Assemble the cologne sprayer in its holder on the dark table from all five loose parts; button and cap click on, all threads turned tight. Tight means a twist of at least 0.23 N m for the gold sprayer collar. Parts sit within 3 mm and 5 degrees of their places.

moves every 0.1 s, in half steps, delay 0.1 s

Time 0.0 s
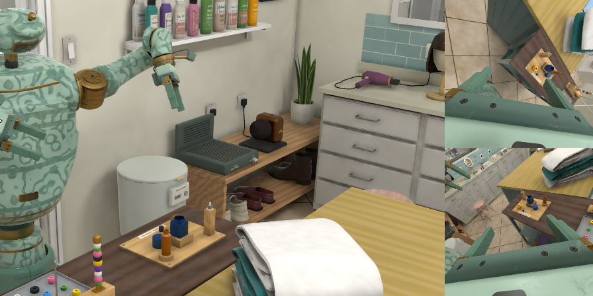C519 R391637642589543518514512402110e292660608 L470632723533588465491466406110e444606811

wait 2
L503498498497498500500
L509496491494496499500
L513494488490494497500
L520492483488492497500
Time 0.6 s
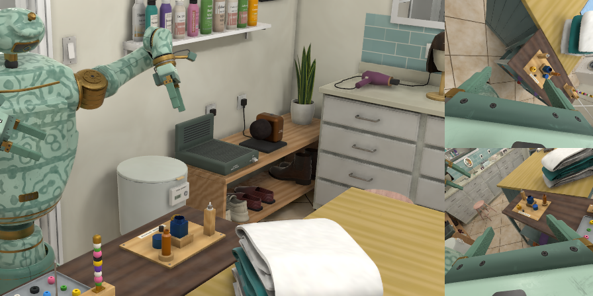C519 R391637641589543518514512402110e292660608 L471631722534586463492463407110e445606810

R498498501 L526490478485490496500
L532488472481488494500
L537484466477486492500
L540480463473486493500
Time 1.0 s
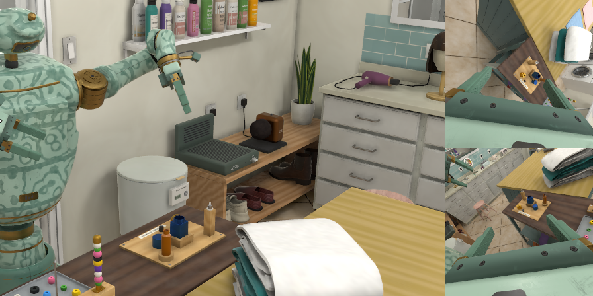C519 R391637642589543518514512402110e292660608 L478629716540580455498452412110e447608809

L545476460470486492500
L547472456466486490500
L548466450463486490500
L548462448460488489500
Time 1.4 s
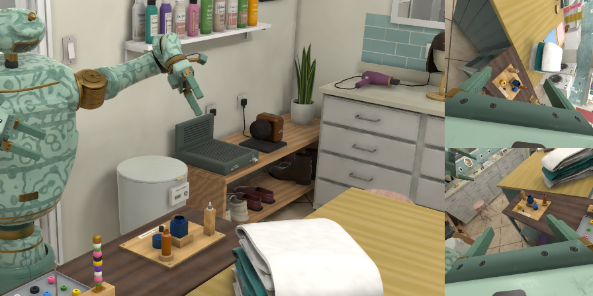C519 R391637642589543518514512402110e292660608 L486624708549567444503435424110e452612806

L549456445457490489500
L545452443456494487500
L538448440455498486500
L529444437454502484500
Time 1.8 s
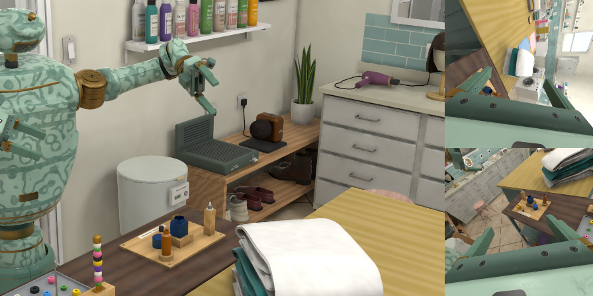C519 R391637642589543518514512402110e292660608 L498614694558540429501413451110e457616802

L520442436454506484500
L509442434455512486500
L497444431458518483500
L481448430460522482500
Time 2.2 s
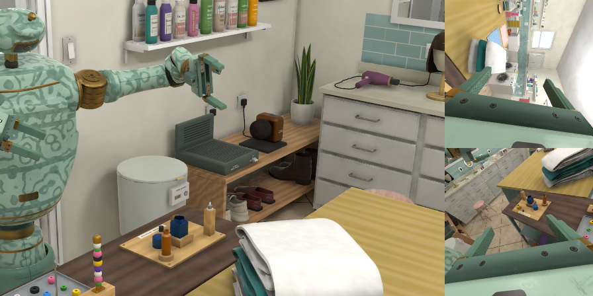C519 R391637642589543518514512402110e292660608 L502602680555509417490402483110e463621795

L466456429464528481500
L450464428470534480500e525518457
L436476428478540479500e523510456
L422486430484542477500e521510450
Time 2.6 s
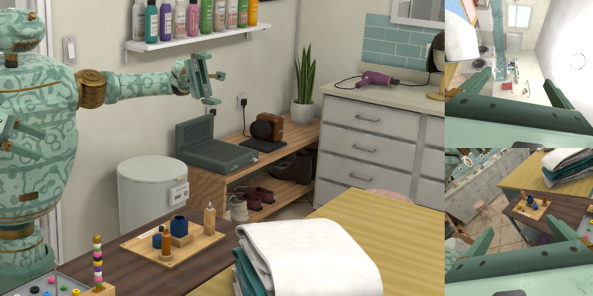C519 R391637642589543518514512402110e292659608 L493593664534481408476404511110e469626785

L411502431492544476500e520512453
L404518436500546473500e518510450
L400532444507546473500
L401548448513544471500e513502453
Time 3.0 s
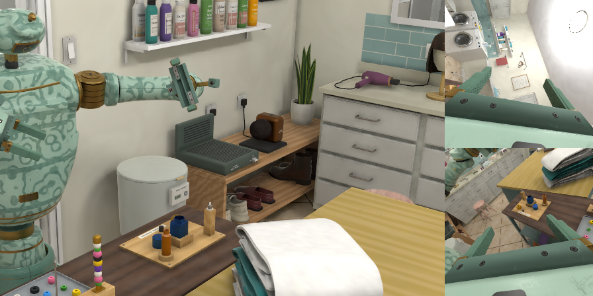C519 R391637641589543518514512402110e292660608 L474595650498474403464410525110e473628774

L405562455521540468500e512500455
L415578461527538466500e510498456
L429588467533532464500e508494457
L443594472536526464500e507492455
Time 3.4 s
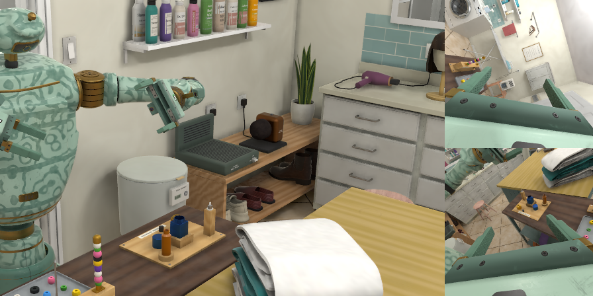C519 R391637641589543518514512402110e292660608 L457608641469491405453415524110e476628764

L461598477540518463500e505490456
L478600484542512462500e503488460
L495596489541506461500e502484462
L511592492539502462500e501484460
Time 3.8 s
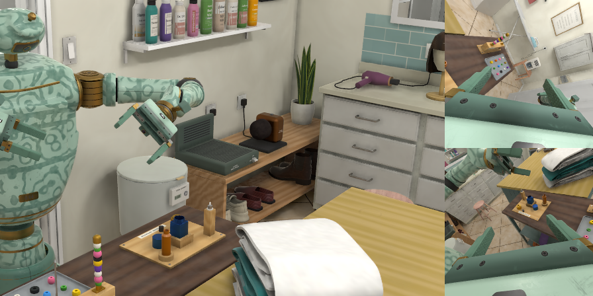C519 R391637641589543518514512402110e292660608 L447632636458533415431428507110e477626754

L524584495537496463500e500484466
L535572497536490464500e499484464
L542560499531488465500e498484467
L547550500527484466500e497482468
